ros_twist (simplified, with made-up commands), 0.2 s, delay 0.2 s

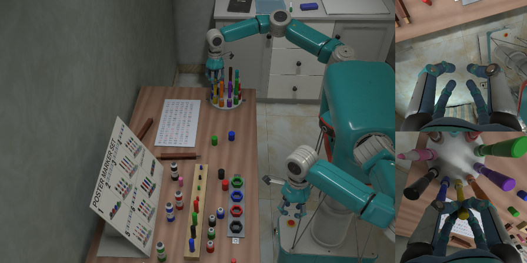R 581 -365 143, 0 10 -99, 22 97 10, 10, tips 0 -9 121, 11 0 122, 0 15 123, -11 0 122. L 298 421 238, 0 1 -100, 52 -85 -1, 31, tips 0 22 123, 22 0 123, 0 -22 123, -22 0 123. Base. Camera 481 1178 1259, 9 -73 -68, -100 -9 -4

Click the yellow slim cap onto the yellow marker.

right_twist: {linear: {x: 0.000, y: 0.000, z: 0.000}, angular: {x: 0.00, y: 0.00, z: 0.00}}
right_gripper: {position: 0.000}
right_thumb: {thumb_x: 0.000, thumb_y: 0.000, thumb_z: 0.000}
right_index: {index_x: 0.000, index_y: 0.000, index_z: 0.000}
right_middle: {middle_x: 0.000, middle_y: 0.000, middle_z: 0.000}
right_ring: {ring_x: 0.000, ring_y: 0.000, ring_z: 0.000}
left_twist: {linear: {x: 0.000, y: 0.000, z: 0.000}, angular: {x: 0.00, y: 0.00, z: 0.00}}
left_gripper: {position: 0.031}
left_thumb: {thumb_x: 0.000, thumb_y: 0.000, thumb_z: 0.000}
left_index: {index_x: 0.000, index_y: 0.000, index_z: 0.000}
left_middle: {middle_x: 0.000, middle_y: 0.000, middle_z: 0.000}
left_ring: {ring_x: 0.000, ring_y: 0.000, ring_z: 0.000}
cmd_vel: {linear: {x: 0.000, y: 0.000}, angular: {z: 0.00}}
